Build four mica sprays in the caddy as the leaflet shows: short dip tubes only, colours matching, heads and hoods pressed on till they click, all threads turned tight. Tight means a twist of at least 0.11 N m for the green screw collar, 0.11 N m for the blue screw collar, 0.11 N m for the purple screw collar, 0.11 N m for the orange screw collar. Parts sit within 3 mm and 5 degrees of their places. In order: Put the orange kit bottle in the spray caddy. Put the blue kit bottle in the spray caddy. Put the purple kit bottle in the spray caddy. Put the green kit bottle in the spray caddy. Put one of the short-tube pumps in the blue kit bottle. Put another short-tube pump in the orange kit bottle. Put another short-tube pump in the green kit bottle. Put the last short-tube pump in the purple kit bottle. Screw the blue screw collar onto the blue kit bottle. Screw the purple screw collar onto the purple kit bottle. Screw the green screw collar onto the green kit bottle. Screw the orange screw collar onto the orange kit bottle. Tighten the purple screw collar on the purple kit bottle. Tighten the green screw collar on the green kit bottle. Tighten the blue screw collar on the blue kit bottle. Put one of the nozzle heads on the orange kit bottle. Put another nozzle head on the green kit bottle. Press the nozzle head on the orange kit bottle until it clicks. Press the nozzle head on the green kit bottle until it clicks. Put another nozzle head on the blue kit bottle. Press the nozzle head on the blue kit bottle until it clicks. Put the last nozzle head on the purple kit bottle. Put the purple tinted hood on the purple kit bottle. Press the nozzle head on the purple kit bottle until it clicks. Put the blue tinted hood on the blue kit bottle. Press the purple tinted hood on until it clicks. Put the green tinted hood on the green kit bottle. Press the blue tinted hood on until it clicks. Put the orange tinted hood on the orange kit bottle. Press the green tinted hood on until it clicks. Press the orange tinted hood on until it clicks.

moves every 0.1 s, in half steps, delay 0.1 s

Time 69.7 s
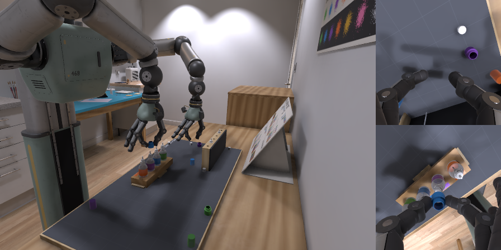C517 R470574432497600498415496447015t500483645i523580644m500516646r477580644e441470374 L511592495496600498579504562028t500524645i523400631m500478647r477398629e491485557

R506514536 L526514543500478498500
R501510512 L511504517
L500498504
hold
R498498498500498500500 L496498498500500500500
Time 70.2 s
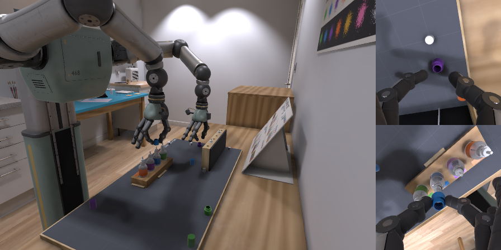C517 R472577442497600498416496446015t500483645i523580645m500516646r477580645e445472382 L518596506498600497567504574028t500524645i523399631m500478647r477398629e488487564

hold
hold
hold
hold
hold
R496498496 L496496496
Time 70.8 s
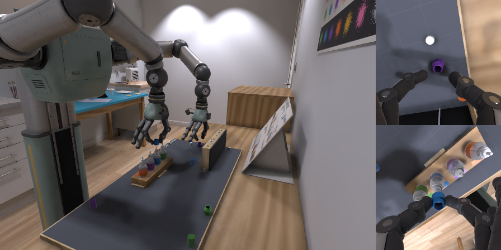C517 R472577442496600498416496445015t500483645i523580645m500516646r477580645e445472382 L517596506497600497567504574028t500524645i523399631m500478647r477398629e488487564

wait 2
L498498498
hold
R498502498 L498504498
R498512498 L498518498
R498522498502500500500 L496530500
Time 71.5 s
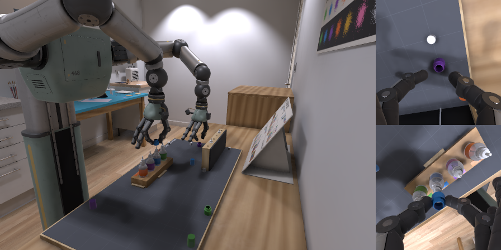C517 R472577441496600498416496445015t500483645i523580645m500516646r477580645e445472382 L517596505497600497567504574028t500524645i523399631m500478647r477398629e488488564

R500528498 L498534500
R498528498 L498528498
R498526500
R496520500 L496500500
hold
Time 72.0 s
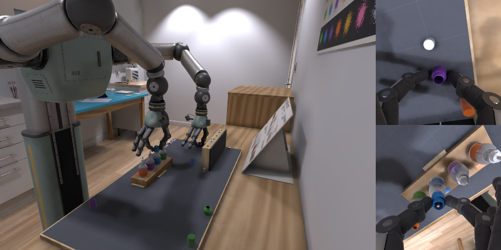C517 R473584441496600499416496445015t500483645i523580645m500516646r477580645e447477382 L517604505497600497567504574028t500524645i523399631m500478647r477398629e489491562

hold
hold
R498504498
R498508498502506500500t500518492i500501499m500473487r500501499
R498508498500530500500t500528485m500460475
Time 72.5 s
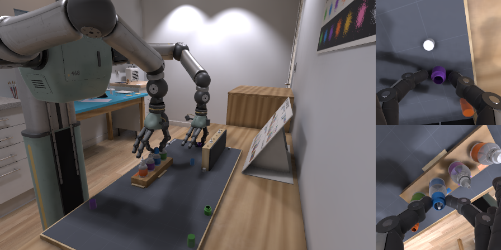C517 R472586441496600499416496445015t500483645i523580645m500516646r477580645e447478382 L517604505497600497567504574028t500524645i523399631m500478647r477398629e489491562

R498508498500558500500t500530483i500500499m500457471r500500499
R498508498500584500500i500499500r500499500
R498506496500602500500t500529484i500498501r500498501
R496506496500610502500e497532484
R496506498500610502500e497514490
